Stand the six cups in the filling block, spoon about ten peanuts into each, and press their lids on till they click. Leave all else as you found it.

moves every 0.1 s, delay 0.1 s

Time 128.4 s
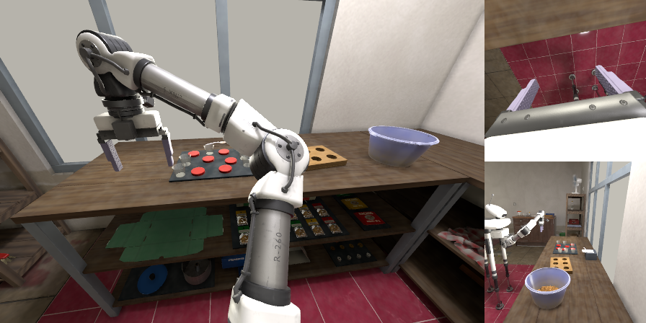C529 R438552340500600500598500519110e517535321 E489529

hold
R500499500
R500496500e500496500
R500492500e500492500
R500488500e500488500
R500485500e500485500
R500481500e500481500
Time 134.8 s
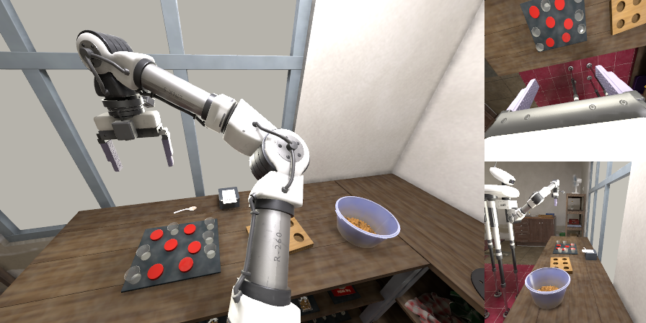C529 R438552340500600500598500519110e516535320 E489529

hold
hold
hold
hold
hold
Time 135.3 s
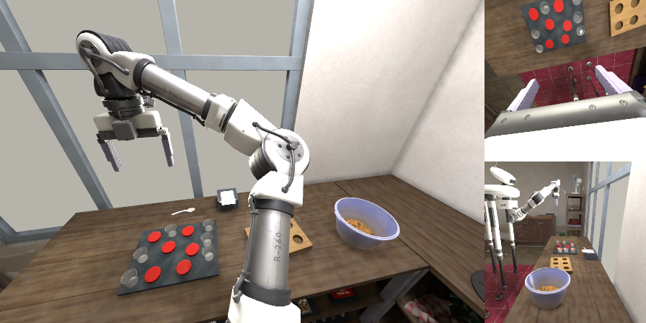C529 R438552340500600500598500519110e517535321 E489529

E507512
E522534
E538558
E543565
E533551
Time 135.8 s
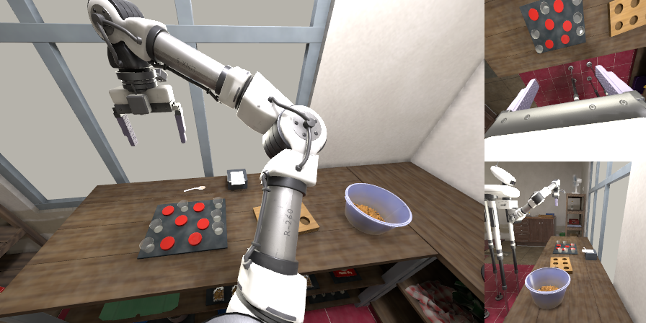C539 R452548348500600500600500507110e528532320 E496539

hold
hold
hold
hold
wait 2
R502508501500500500460
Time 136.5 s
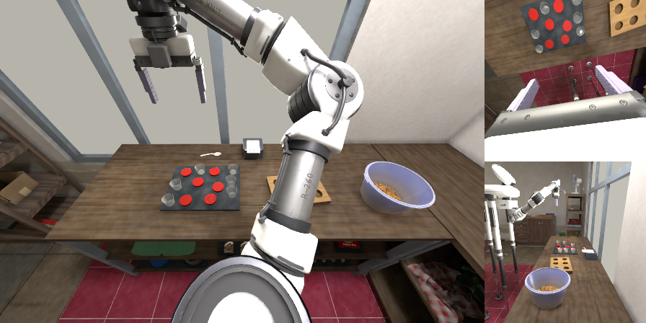C545 R460547352500600500600500501110e533530319 E499545

R504518502500500500460
R508532504500500500460
R510542506
R512550506
R513553507500501500467
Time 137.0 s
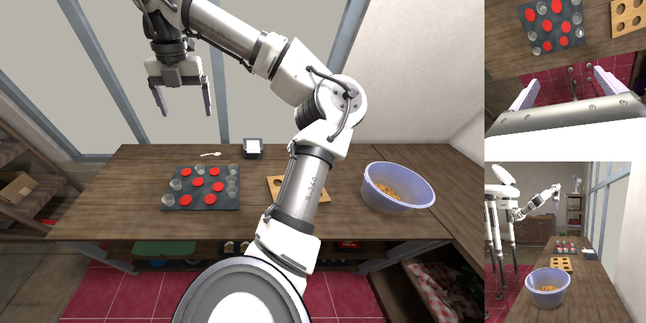C545 R462559354500600500600500501098e539537320 E499545

R514555507
R514555507e520527499
R513555507e519526498
R513555507
R513555506
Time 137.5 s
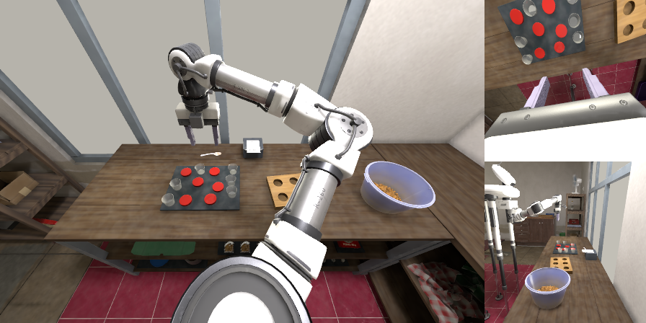C545 R470588357500600500600500500065e550551321 E499545

R513556507500501500500
R513555507
R514555507
R514555506
R514555507
